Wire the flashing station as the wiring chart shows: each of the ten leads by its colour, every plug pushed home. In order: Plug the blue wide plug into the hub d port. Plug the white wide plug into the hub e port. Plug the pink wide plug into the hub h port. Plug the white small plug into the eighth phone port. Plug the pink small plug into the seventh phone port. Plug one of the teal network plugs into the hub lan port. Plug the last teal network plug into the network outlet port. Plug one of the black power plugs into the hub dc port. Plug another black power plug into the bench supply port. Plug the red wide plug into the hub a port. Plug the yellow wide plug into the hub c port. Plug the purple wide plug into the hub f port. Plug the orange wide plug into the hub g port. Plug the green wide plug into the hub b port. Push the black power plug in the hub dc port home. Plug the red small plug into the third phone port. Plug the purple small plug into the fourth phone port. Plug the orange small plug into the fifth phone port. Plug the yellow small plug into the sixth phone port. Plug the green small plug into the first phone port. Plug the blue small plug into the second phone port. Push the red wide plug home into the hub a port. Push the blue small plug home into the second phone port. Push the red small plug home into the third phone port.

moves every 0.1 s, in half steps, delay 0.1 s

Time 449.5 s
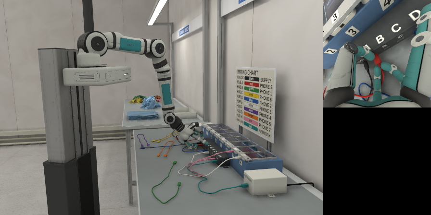C509 R553622653570570511430571489026t500476632i613463629m511515629r490517631l387464629e490478631

R496482498m503504503r497504501
R494474497r497501501
R488468497r498499501
R480468496m501501501
R474470497
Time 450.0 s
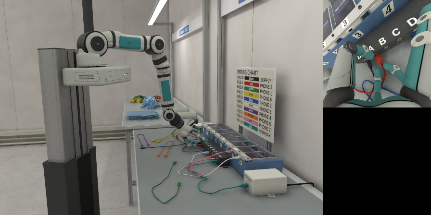C509 R551616652570570511430571489034t500474633i613463629m514520632r485521633l387464629e489471631

R471474495
R482484496t500501500
hold
R498498498
hold
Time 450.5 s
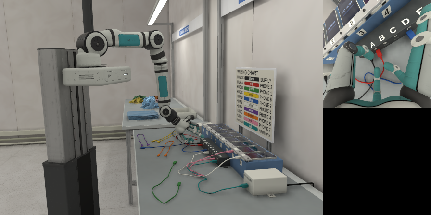C509 R547612652570570511430571489034t500475633i613463629m515520633r485520633l387464629e488468632

R494496501500502500500t500502500m499499500r501498500
R479488514500508502500t500502499i499500501m499498499r501498499l501500501
R466480525500516502500t500501500i499500500m499499500r501499500l500499500
R465482528500524504500i499500500m499499500
R468490525501530506500i500500499
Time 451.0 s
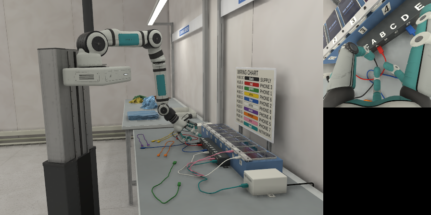C509 R543610655570571507429570494031t500477632i612463630m514519632r486519632l387464629e484465636

R470494525499532506500i501500499
R470494523499532506500i501500500
R474494521500534504500i500500501l500501500
R476496518500534504500i500500501
R475498516503534506500
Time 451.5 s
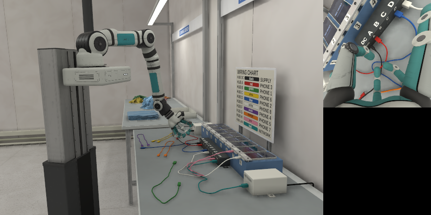C509 R536608661565575486427567516030t500477633i613463629m513519632r486519633l387463629e475465645

R476498518503538508500
R472498525503546508500i501500499
R467498529505552508500
R461498530507558507500
R457496534509566509500i502499498
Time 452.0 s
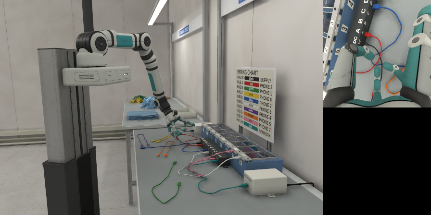C509 R528609668550579465436561546030t500477633i611464631m513519632r486519633l387464629e469469650

R455498537509570509500
R455498537511570507500
R455498535511570507500i501500499
R455498535513572505500
R457498532512572503500
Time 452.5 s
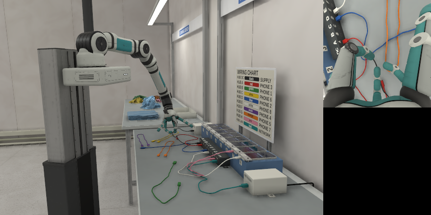C509 R515609678516585450475552582030t500477633i613463629m513519632r486519633l387464629e468479651

R457496532512570501500
R453500533512570499500i502499498
R449504535512568497500
R451512535510556497500
R457518530506536499500i501500499
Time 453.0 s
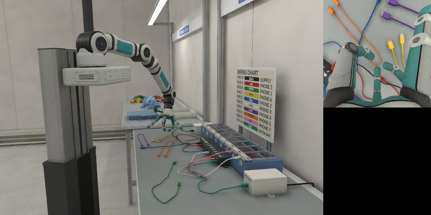C509 R501609689485591461533542585030t500477633i612464630m513519632r486519633l387464629e468483650

R468518519502518500500
R485508508
hold
R500498496502500500500
hold
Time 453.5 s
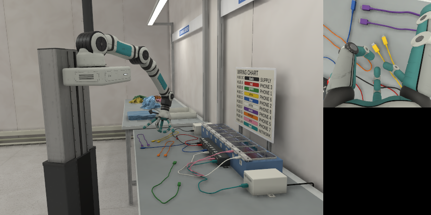C509 R494613695480592466548540579030t500477633i613464629m513519632r486519633l387464629e466487651

hold
R495502492500510500500
R491508489500522500500
R486514485500534500500
R482518482500542500500
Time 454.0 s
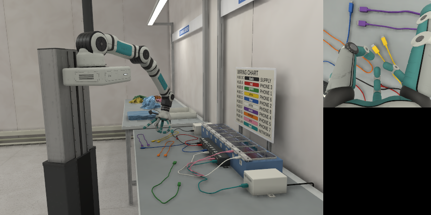C509 R494614694477592468554539574030t500477633i613464629m513519632r486519633l387464629e467486650

R484526481500538500500
R489530487502528500500
R493530493500516500500
R496526496500506500500
R498522496
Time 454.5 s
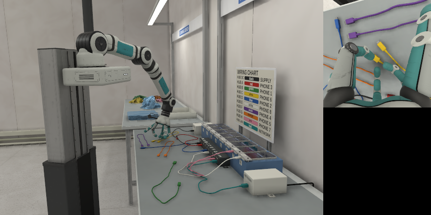C509 R490622691469592476574539555030t500477633i613464629m513519632r486519633l387464629e470489648

R498520496502498500500
R498512498500492500500
R500502498500484500500
R500500496500476500500
R499500494500470500500m501500501
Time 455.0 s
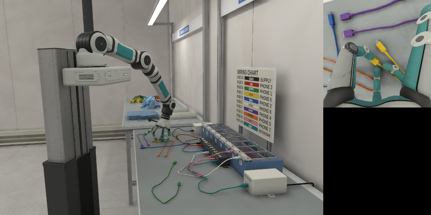C509 R491626690470592475570539559029t500477633i613464629m512518632r486518632l387464629e469494648

R499500494500468500500m502500501
R499500494500468500500
R497500494498472500500
R497500494498480500500m502501501
R497502494500488500500m502501501
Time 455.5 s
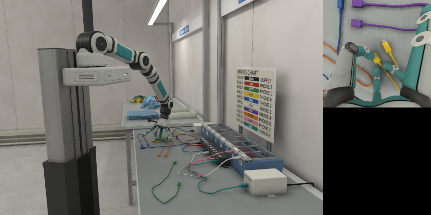C509 R492626690478592468552539576029t500477633i613464629m513518632r486518632l387464629e466495649

R496504496r501502501
hold
R495504494m503501501
Rr501503501
hold
Rt500502500m501500502r502501501
R491502495t500506500m498497501r503497501
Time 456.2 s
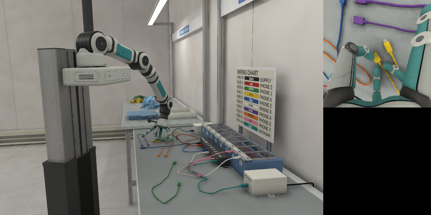C509 R492626690480593468548538579029t500477633i613464629m513518632r487517632l387464629e466495649

Rt500509500m496494501r505494501
R491504493t500510500m494492500r507492500
R493506491t500502498i498500502m498498498r502498498l501500501
Rt500504497i494501505m497496497r503497497l505501505
Ri494502505m498498498l506502505
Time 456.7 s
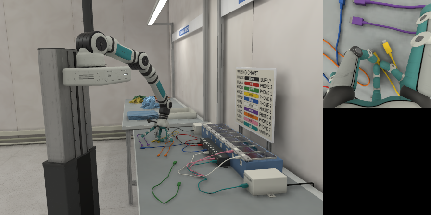C509 R491627690480593468548538579013t500486632i613464629m509512632r491511632l387464629e466495650

Ri494502505r503498499l506502505
Ri494502505m498498499l506502505
Ri494502505l506502505
Ri494502505l506502505
Ri495502504l506502504
